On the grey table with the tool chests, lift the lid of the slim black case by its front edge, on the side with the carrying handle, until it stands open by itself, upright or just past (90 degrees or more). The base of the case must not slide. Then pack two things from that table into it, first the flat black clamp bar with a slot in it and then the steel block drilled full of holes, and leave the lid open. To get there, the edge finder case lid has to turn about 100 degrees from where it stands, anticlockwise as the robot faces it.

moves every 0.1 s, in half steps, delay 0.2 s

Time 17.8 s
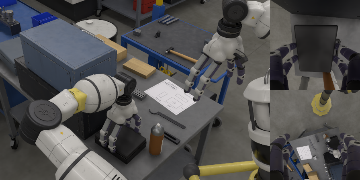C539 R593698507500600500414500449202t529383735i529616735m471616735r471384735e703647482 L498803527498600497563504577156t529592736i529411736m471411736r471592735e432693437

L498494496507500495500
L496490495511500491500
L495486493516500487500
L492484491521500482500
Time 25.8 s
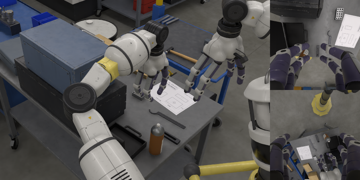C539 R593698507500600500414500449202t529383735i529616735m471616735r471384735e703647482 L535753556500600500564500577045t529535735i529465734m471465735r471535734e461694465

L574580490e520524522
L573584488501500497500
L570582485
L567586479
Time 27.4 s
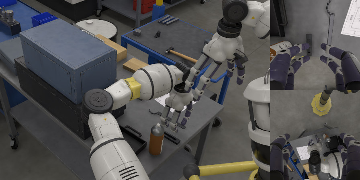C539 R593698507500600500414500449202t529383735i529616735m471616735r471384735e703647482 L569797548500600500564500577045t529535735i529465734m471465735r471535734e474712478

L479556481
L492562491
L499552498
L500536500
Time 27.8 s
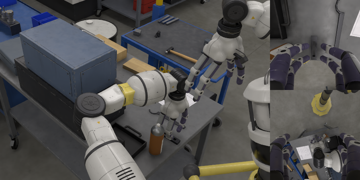C539 R593698507500600500414500449202t529383735i529616735m471616735r471384735e703647482 L563806543500600500564500577045t529535735i529465734m471465735r471535734e467714475

L499524498
L498512501
hold
hold
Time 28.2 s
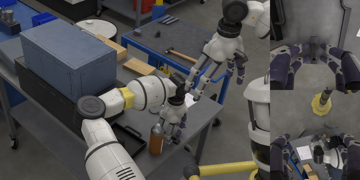C539 R593698507500600500414500449202t529383735i529616735m471616735r471384735e703647482 L564813543500600500564500577045t529535734i529465734m471465734r471535734e467719476

Lt500488500i500511500m500512500r500489500
hold
Lt500488500i500511500m500512500r500488500
Lt500499499i500503499m500503499r500498499
Lt500493496i500512495m500512495r500489495
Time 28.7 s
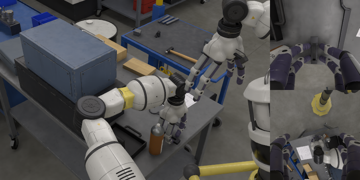C539 R593698507500600500414500449202t529383735i529616735m471616735r471384735e703647482 L563813543500600500564500577029t529526735i529471734m471472735r471528734e467719476

Lt500486493i500522491m500521491r500480491
Lt500483493i500524490m500524490r500476490
Lm500523491r500477491
hold
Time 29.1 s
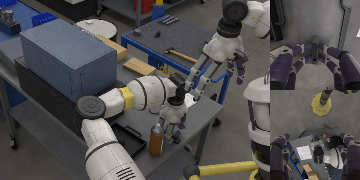C539 R593698507500600500414500449202t529383735i529616735m471616735r471384735e703647482 L563813543500600500564500577024t529524733i529474733m471475733r471525733e467719476

hold
L499488498
L500472500
L499450513
L498436525500504500500
L500420539500516500500
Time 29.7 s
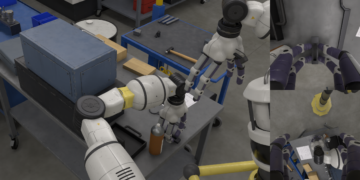C539 R593698507500600500414500449202t529383735i529616735m471616735r471384735e703647482 L563811543500600500564500577024t529524733i529475733m471475733r471525733e467718476

L498408551500528500500
L493398555501534502500e539456509
L487400545501536502500e529456502
L475402537503538501500e518456496
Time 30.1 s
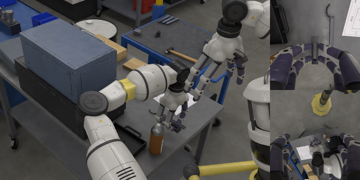C539 R593698507500600500414500449202t529383735i529616735m471616735r471384735e703647482 L563795551501600500572500569024t529524733i529475733m471475733r471525733e471712477

L463408525503538501500e502464490
L447416508503538501500
L435430491503538501500
L425450474501538502500
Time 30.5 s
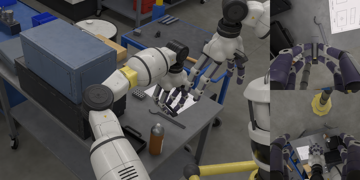C539 R593698507500600500414500449202t529383735i529616735m471616735r471384735e703647482 L558774559501600499589500546024t529524733i529475733m471475733r471525733e475704477

L422470462501536502500
L421488454499536503500
L420502447498538501500
L425516443498538501500
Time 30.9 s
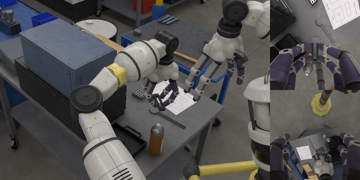C539 R593698507500600500414500449202t529383735i529616735m471616735r471384735e704647482 L543763555500600501598499518024t529524733i529475733m471475733r471525733e464701470

L429526442496538502500e427522449
L433534442496538500500e435524452
L436542443496536500500e437530451
L438554442496536500500e439534450
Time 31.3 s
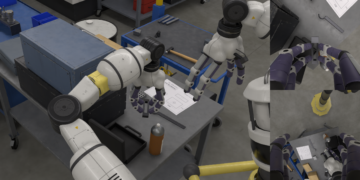C539 R593698507500600500414500449202t529383735i529616735m471616735r471384735e704647482 L526765543500600502599500488024t529524733i529475733m471475733r471525733e446705459

L438564442496538502500
L444574446496538502500
L452582451496534500500
L467578464496528500500
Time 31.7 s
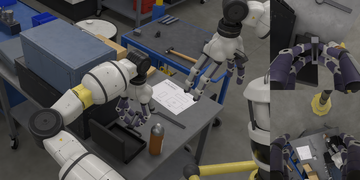C539 R593698507500600500414500449202t529383735i529616735m471616735r471384735e704647482 L513777531500600502592501460024t529524733i529475733m471475733r471525733e431713447

L480568478496522500500
L492544491498514501500
L498526494498506501500
L499516498498504501500
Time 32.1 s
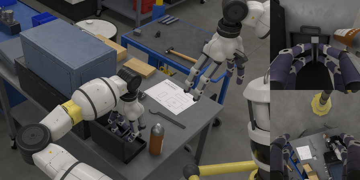C539 R593698507500600500414500449202t529383735i529616735m471616735r471384735e704647482 L505793523500600501580500440024t529524733i529475733m471475733r471525733e423722438

L499516498
L500510500500502500500
L500502500
hold
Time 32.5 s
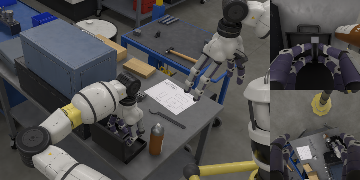C539 R593698507500600500414500449202t529383735i529616735m471616735r471384735e703647482 L504798523500600500578500437024t529524733i529475733m471475733r471525733e423725438

hold
L503514497500502500500e499498498
L505530496
L505538496500502500500
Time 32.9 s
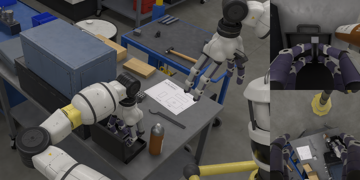C539 R593698507500600500414500449202t529383735i529616735m471616735r471384735e703647482 L504799523500600500577500437024t529524733i529475733m471475733r471525733e422725438

L502536499
L498532501
L500528500
L499520498
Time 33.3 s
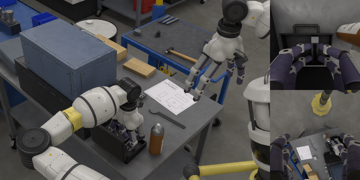C539 R593698507500600500414500449202t529383735i529616735m471616735r471384735e703647482 L505806522500600500576500436024t529524733i529475733m471475733r471525733e422727438

L500512500
L500504500
L500502500t500488496i500517494m500517494r500483494
L500500500t500496499i500506498m500506498r500494498
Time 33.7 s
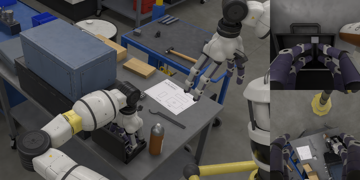C539 R593698507500600500414500449202t529383735i529616735m471616735r471384735e703647482 L505811522500600500577500436024t529524733i529475733m471475733r471525733e422730438

Lt500501500i500499500m500499500r500501500
Lt500503500i500497500m500497500r500503500
Lr500503500
hold
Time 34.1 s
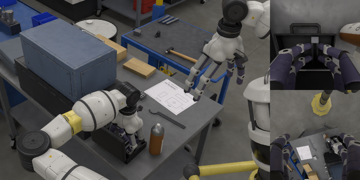C539 R593698507500600500414500449202t529383735i529616735m471616735r471384735e703647482 L505812522500600500577500436027t529526734i529473734m471474734r471526734e422730438

Lt500501500i500499500m500499500
Lt500501500m500499500
Lt500503500i500499500m500498500r500502500
Lt500503501i500498501m500498501r500502501
Lm500498501r500502501
Lm500498501
Lt500501500r500501500
L500498500t500501500
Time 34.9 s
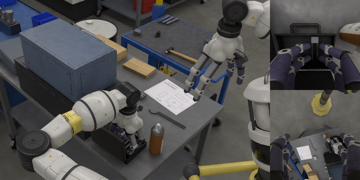C539 R593698507500600500414500449202t529383735i529616735m471616735r471384735e703647482 L505811522500600500577500436035t529531734i529470734m471470734r471530734e422730438

L500480500i500499500r500501500
L500454500t500506500i500493500m500493500r500506500
L501426502502500499500t500518500i500482500m500482500r500518500e504462498
L502408506502498499500t500526500i500474500m500474500r500526500
L507398517504498498500t500520500
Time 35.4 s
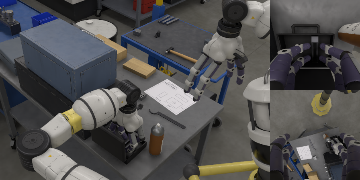C539 R593698507500600500414500449202t529383735i529616735m471616735r471384735e703647482 L505807522500600500576500436039t529533734i529468734m471468735r471532734e422728438

L511402526505498496500
L518404540507496495500
L522408550507496495500
L526412561507496497500e534460533
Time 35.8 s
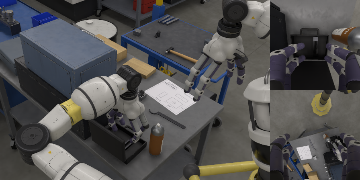C539 R593698507500600500414500449202t529383735i529616735m471616735r471384735e703647482 L506786525502600504577501437089t529558734i529443734m471443735r471557734e423720438

L530420568509496496500e537460534
L530430574511494495500e540466537
L530436579511494495500e544472540
L531444587514494496500e546474541
